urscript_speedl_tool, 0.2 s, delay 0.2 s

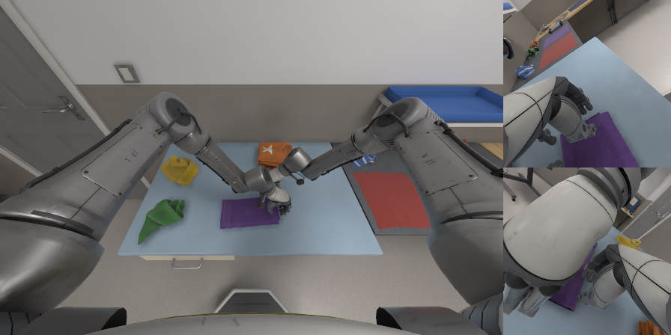R 79 682 442, 0 100 -5, -100 -1 -7, 28, tips 15 29 134, 24 73 135, 7 72 135, -11 73 131. L 112 685 348, -10 99 -7, -99 -11 -7, 28, tips 15 -28 134, 25 -73 135, 6 -73 135, -11 -73 131. Base. Head 0 48. Camera 1498, 0 75 67, 100 0 0

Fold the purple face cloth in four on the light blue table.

speedl(in_tool([0.000, -0.024, 0.006, 0.00, 0.00, 0.00]), a=5) # right
rq_move(188) # right
set_thumb([0.000, 0.000, 0.000]) # right
set_index([0.000, 0.000, 0.000]) # right
set_middle([0.000, 0.000, 0.000]) # right
set_ring([0.000, 0.000, 0.000]) # right
speedl(in_tool([-0.001, -0.024, 0.002, 0.00, 0.00, 0.00]), a=5) # left
rq_move(187) # left
set_thumb([0.000, 0.000, 0.000]) # left
set_index([0.000, 0.000, 0.000]) # left
set_middle([0.000, 0.000, 0.000]) # left
set_ring([0.000, 0.000, 0.000]) # left
set_base([0.000, 0.000, 0.00])
set_head([0.00, 0.00])
